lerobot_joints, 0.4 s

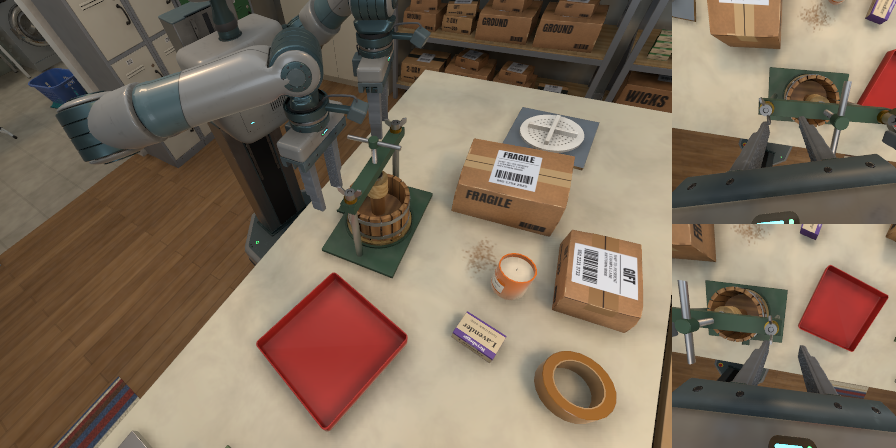R joints 121 30 -102 81 -64 98 -145, 644 -187 259, 0 0 -100, 27 -96 0, 54. L joints 129 15 -109 86 127 -87 94, 584 33 260, 0 0 -100, 51 -86 0, 55. Torso joints 607. Base. Camera 1027 -435 731, -52 34 -78, 68 71 -14
{"right_j1.pos": 121.4, "right_j2.pos": 29.6, "right_j3.pos": -102.2, "right_j4.pos": 81.2, "right_j5.pos": -64.1, "right_j6.pos": 97.9, "right_j7.pos": -144.9, "right_grip.pos": 42, "left_j1.pos": 128.9, "left_j2.pos": 15.4, "left_j3.pos": -108.8, "left_j4.pos": 86.2, "left_j5.pos": 127.4, "left_j6.pos": -86.9, "left_j7.pos": 93.9, "left_grip.pos": 43, "t1.pos": 607.1, "forward.pos": 0.0, "left.pos": 0.0, "turn_left.pos": 0.0}

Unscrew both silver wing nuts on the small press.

{"right_j1.pos": 120.5, "right_j2.pos": 25.0, "right_j3.pos": -106.1, "right_j4.pos": 68.1, "right_j5.pos": -63.8, "right_j6.pos": 97.9, "right_j7.pos": -134.5, "right_grip.pos": 42, "left_j1.pos": 124.1, "left_j2.pos": 12.8, "left_j3.pos": -106.8, "left_j4.pos": 74.8, "left_j5.pos": 123.9, "left_j6.pos": -91.7, "left_j7.pos": 68.5, "left_grip.pos": 43, "t1.pos": 607.2, "forward.pos": -0.1, "left.pos": 0.0, "turn_left.pos": 0.0}
